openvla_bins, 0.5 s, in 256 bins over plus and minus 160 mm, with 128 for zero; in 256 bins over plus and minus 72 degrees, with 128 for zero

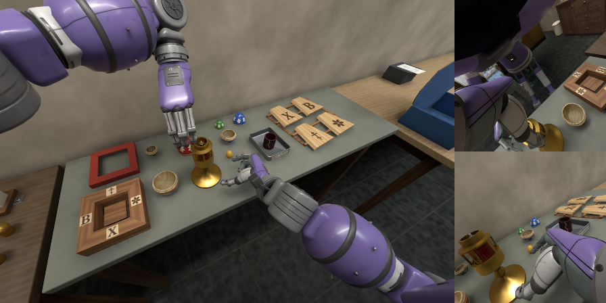R 10 55 506, -74 17 65, 38 -69 61, 50, tips 15 2 125, 15 92 126, 7 43 74, -10 40 66. L -112 -53 404, 0 66 75, -22 -73 65, 75, tips 15 -2 125, 21 -92 126, 4 -91 126, -13 -92 121. Base. Head -10 49. Camera 1293, 0 -66 -75

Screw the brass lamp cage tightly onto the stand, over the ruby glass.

174 116 115 128 128 128 139 128 128 128 128 128 128 128 128 128 128 128 128 72 122 107 128 128 128 197 128 128 128 128 128 128 128 128 128 128 128 128 128 128 128 128 128
